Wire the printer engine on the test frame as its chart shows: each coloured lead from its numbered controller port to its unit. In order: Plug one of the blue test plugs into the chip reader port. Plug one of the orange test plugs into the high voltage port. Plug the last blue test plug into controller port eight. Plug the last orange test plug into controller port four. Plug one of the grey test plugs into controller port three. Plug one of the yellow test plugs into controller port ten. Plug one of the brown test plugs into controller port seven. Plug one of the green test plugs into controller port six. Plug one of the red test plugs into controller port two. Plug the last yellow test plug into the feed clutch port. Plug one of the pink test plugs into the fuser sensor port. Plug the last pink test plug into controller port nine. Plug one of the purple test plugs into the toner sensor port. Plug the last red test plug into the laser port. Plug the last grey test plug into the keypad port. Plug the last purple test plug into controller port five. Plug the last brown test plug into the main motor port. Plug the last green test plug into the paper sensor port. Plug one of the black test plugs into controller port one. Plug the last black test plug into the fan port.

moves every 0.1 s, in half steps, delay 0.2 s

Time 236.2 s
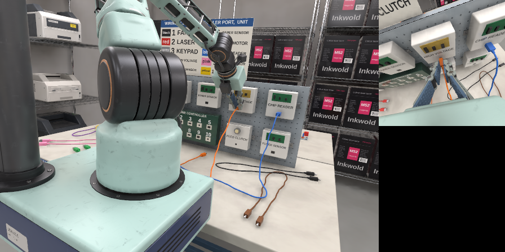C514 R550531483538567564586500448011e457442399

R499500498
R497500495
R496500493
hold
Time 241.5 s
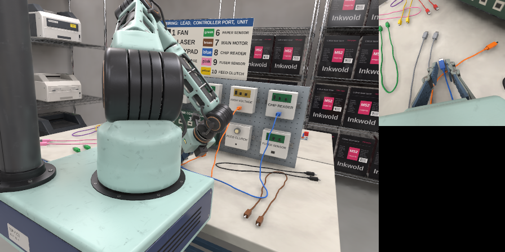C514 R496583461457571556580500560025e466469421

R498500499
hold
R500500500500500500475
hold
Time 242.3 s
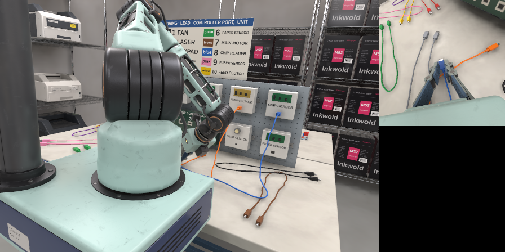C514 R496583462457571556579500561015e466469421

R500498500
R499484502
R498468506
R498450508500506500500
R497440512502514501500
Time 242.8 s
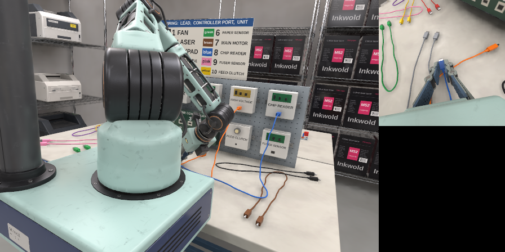C514 R496581462457571556579500561015e465466419

R494438519502530501500e454438449
R493444531501546498500
R487462546501556498500
R485480558500558500500
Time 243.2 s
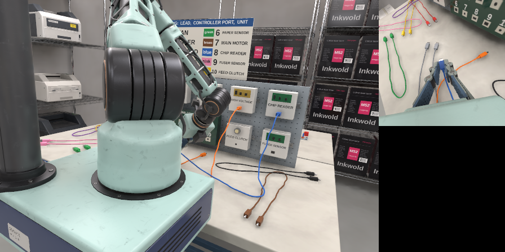C514 R495568465467571563588500547015e457453408

R484498564500560500500
R484512564501560498500
R487516565503560497500
R493520567502558499500e429546488
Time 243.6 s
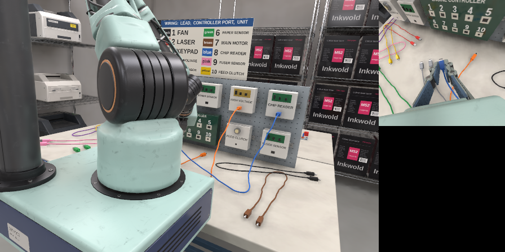C514 R492565478496571571600501505015e442450398

R502518565501556498500e440556499
R509516563501550498500e460552509
R518514561502534499500e490544526
R526514560502518499500e514534537
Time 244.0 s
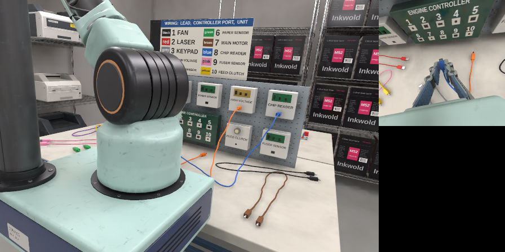C514 R491568492526571566593500463015e431460397

R527510550e523522536
R519506535500502500500
R511504520
R505502510
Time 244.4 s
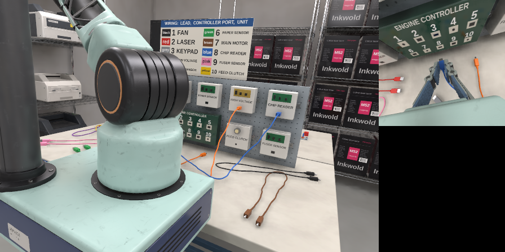C514 R496571504535570563588500452015e436464405

hold
R500500500
hold
hold
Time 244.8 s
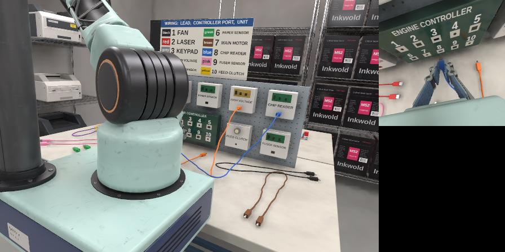C514 R497571506535570562587500451015e437465406

hold
R513500512502502501500
R522498523
R521500523502502501500
R511498514
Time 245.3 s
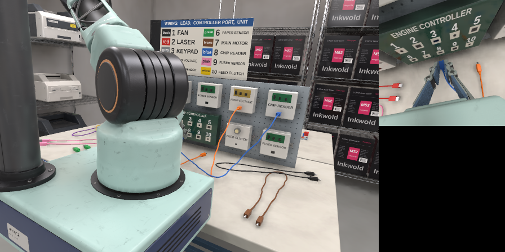C514 R499571508536569563587500450015e439466408

R505498510
R505500510
R505500510
R505500510
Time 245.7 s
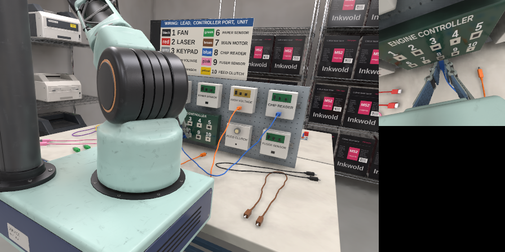C514 R501571511536569563587501450015e441466410

R506500514
R509500519
R511500520
R511500520
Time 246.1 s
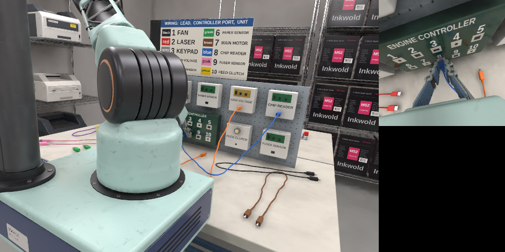C514 R502571512536570562586500449015e444465411

hold
hold
R504500509
R501500504
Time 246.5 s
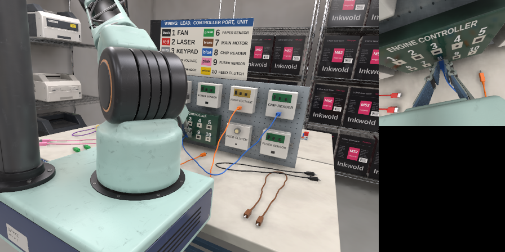C514 R503571513536570562587500450015e446465412

R500500500
R498500499
hold
hold
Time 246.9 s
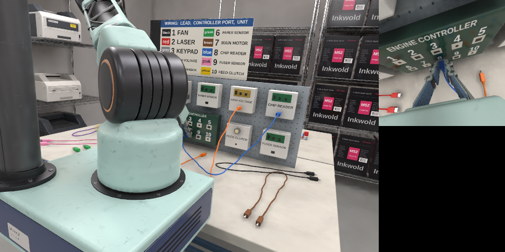C514 R502571513536569563587501450015e444466411

hold
R498500499
hold
hold
R496500499500500500510
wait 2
R501500498
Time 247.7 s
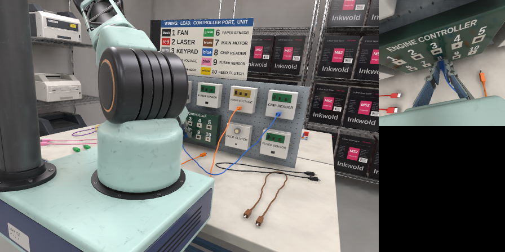C514 R502571513536569563586500450017e443466411

R498496491
R491490481
R478480462
R465470440
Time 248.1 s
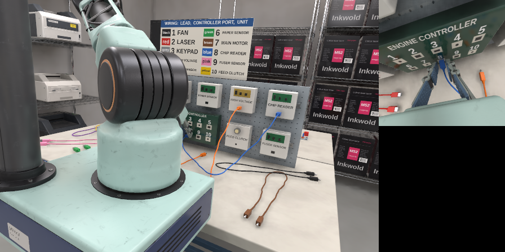C514 R501570512536569563587501450025e441465409

R468464424500504500500
R482460418498510499500
R522478431496516501500
R574508453496518501500
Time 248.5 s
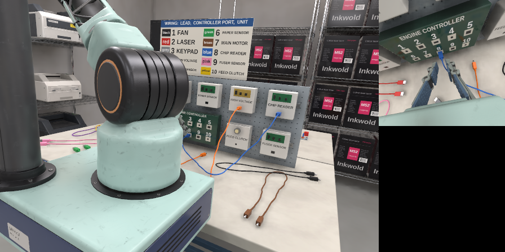C514 R495564498537569562586501448025e432458396

R600532473498516499500
R593542481498514499500
R567540486498510499500
R542534491e511530528
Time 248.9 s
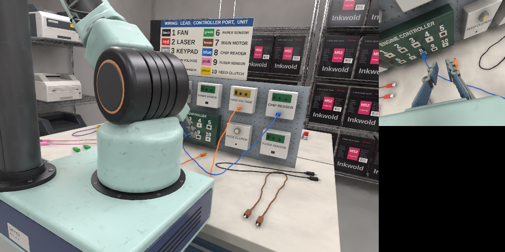C514 R510566489543570556579500439025e434461401

R520522495500502500500e504520516
R509512496
hold
R502502501
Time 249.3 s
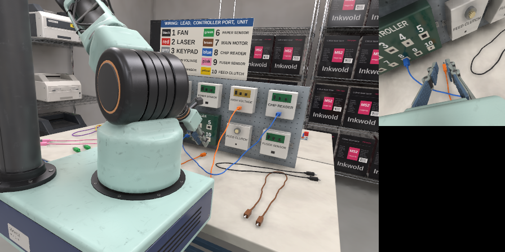C514 R519573487545571554577500436025e435467406

hold
hold
hold
hold
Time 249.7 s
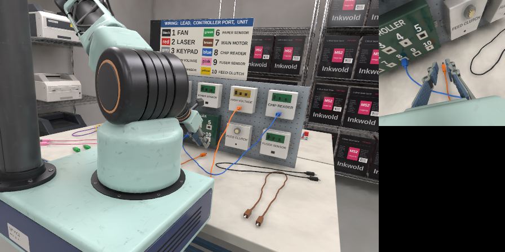C514 R519573487545571554577500436025e435467406

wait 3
R500510500
R500522500500502500500
R498534499500506500500
R498542499500506500500e480550511
R498534499
